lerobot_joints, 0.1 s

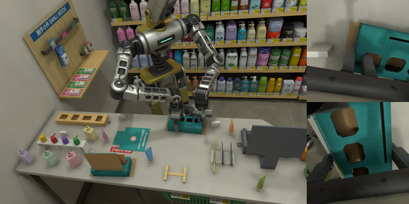R joints 81 38 -105 102 79 -71 21, 414 -142 25, 0 1 -100, 72 -69 -1, 110. L joints 59 -2 -65 62 -131 89 10, 504 -48 31, 8 -7 -99, -70 -72 -1, 12. Torso joints 466. Base. Camera 1183 -551 1027, -69 25 -68, 47 87 -15
{"right_j1.pos": 81.0, "right_j2.pos": 37.7, "right_j3.pos": -104.7, "right_j4.pos": 102.4, "right_j5.pos": 78.8, "right_j6.pos": -71.4, "right_j7.pos": 20.9, "right_grip.pos": 100, "left_j1.pos": 59.0, "left_j2.pos": -2.1, "left_j3.pos": -65.0, "left_j4.pos": 61.7, "left_j5.pos": -131.0, "left_j6.pos": 89.1, "left_j7.pos": 10.5, "left_grip.pos": 11, "t1.pos": 466.2, "forward.pos": 0.0, "left.pos": 0.0, "turn_left.pos": 0.0}

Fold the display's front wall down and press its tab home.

{"right_j1.pos": 80.6, "right_j2.pos": 37.5, "right_j3.pos": -105.3, "right_j4.pos": 102.1, "right_j5.pos": 77.5, "right_j6.pos": -71.2, "right_j7.pos": 21.2, "right_grip.pos": 100, "left_j1.pos": 58.9, "left_j2.pos": -2.2, "left_j3.pos": -65.0, "left_j4.pos": 60.9, "left_j5.pos": -130.8, "left_j6.pos": 88.8, "left_j7.pos": 10.1, "left_grip.pos": 9, "t1.pos": 465.8, "forward.pos": 0.0, "left.pos": -0.1, "turn_left.pos": 0.0}
